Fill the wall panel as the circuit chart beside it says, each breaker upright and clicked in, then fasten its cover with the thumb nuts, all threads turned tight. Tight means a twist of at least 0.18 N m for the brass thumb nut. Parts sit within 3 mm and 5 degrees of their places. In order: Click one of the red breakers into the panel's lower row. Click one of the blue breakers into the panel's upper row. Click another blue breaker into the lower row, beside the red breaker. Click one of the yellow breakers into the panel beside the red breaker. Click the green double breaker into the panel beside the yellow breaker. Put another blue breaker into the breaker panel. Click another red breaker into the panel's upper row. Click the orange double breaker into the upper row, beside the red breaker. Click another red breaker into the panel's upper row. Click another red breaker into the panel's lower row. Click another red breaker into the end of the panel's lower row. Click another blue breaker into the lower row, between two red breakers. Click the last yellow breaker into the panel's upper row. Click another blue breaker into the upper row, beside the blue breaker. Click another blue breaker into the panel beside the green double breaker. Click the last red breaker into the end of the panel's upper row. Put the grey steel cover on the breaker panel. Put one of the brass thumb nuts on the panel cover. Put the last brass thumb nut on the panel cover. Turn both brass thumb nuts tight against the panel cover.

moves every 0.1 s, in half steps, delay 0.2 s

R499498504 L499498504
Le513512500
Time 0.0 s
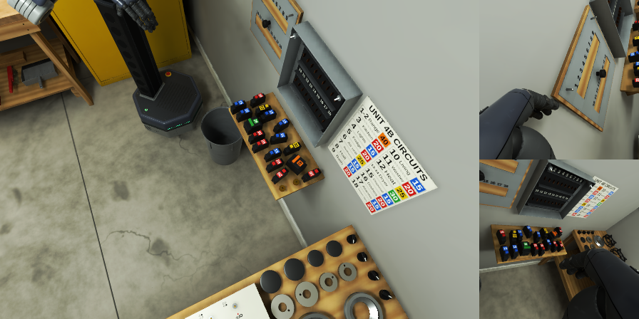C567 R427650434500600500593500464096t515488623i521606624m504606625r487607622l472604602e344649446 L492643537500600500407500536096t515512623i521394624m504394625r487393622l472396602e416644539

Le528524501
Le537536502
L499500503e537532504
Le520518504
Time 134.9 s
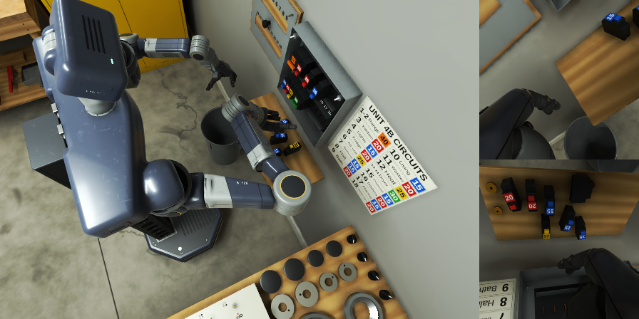C567 R549707368597523491484587546096t516487623i524604625m506606626r490540565l479539559e537660295 L489740442482598492411480460096t515512623i523396625m506394625r490460566l478461559e400701455

R495564449542548517500
R496560457544546517500
R498556465546544516500
R501554472548542515500e457566439
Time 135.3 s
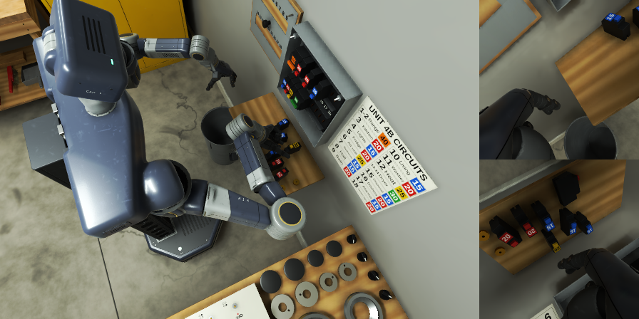C567 R548723355584543467495566575096t516487623i524604625m506606626r490540566l479539560e534675283 L489740442482598492411480460096t515512623i523396625m506394625r490460566l478461559e400701455

R503550478549542513500e452564441
R507546483549540513500
R509542490551538514500
R511538494553536513500
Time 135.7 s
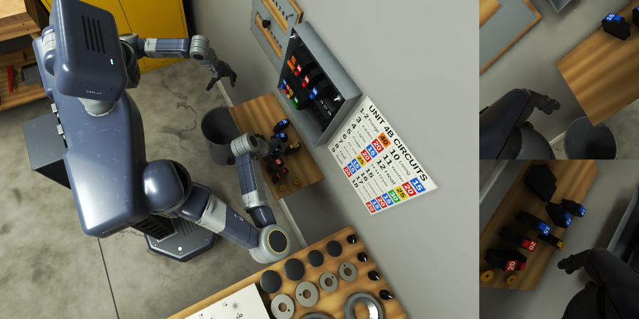C567 R547736349566565462517536592096t516487623i524604625m506606626r490540566l479539560e525691269 L489740442482598492411480460096t515512623i523396625m506394625r490460566l478461559e400701455

R511534496553534513500
R515530499554532515500
R515526501555530517500
R515524501555530517500e420546483
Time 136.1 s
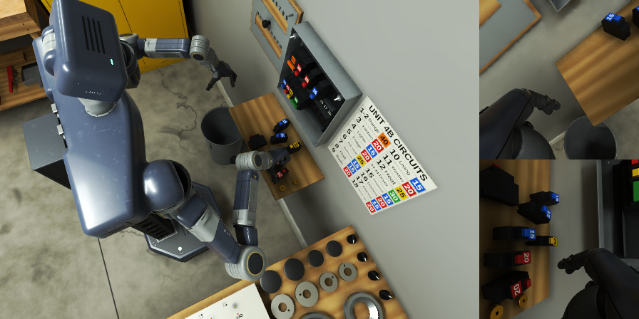C567 R549746348548584476542502591096t516487623i524604625m506606626r490540566l479539560e509706258 L489740442481598492411480460096t515512623i523396625m506394625r490460566l478461559e400701455

R515522499553530518500
R512520498551526518500
R510512499539520516500
R506508500525512510500
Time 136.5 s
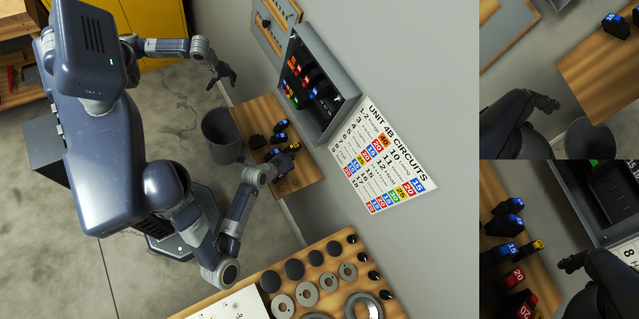C567 R553752349533594504563474573096t516487623i524604625m506606626r490540566l479539560e491717255 L489740442481598492411480460096t515512623i523396625m506394625r490460566l478461559e400701455

R502504499512506504500
R499500498504502501500
hold
hold
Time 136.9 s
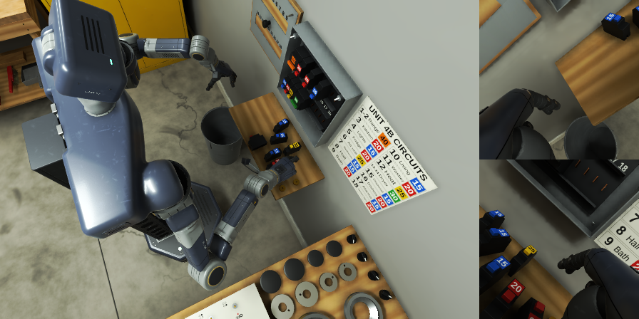C567 R554754350527594521573466560096t516487623i524604625m506606626r490540566l479539560e483721255 L489740442481598492411480460096t515512623i523396625m506394625r490460566l478461559e400701455

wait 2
R498500501
R496500501
hold
R497498499
